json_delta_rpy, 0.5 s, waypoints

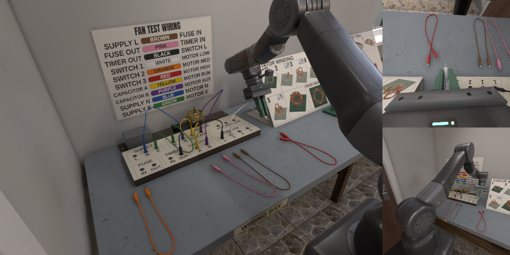R 598 -179 925, -52 4 -85, -9 99 10, 11. Base. Camera 29 431 1335, 78 -38 -49, -48 -88 -9

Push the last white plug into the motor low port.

{"arm": {"position": {"x": 64.8, "y": 20.3, "z": 67.6}, "rotation": {"roll": 25.2, "pitch": -48.9, "yaw": 0.9}, "grip": 0.00}, "base": {"forward": -0.2, "left": 0.1, "turn_left": 0.0}}
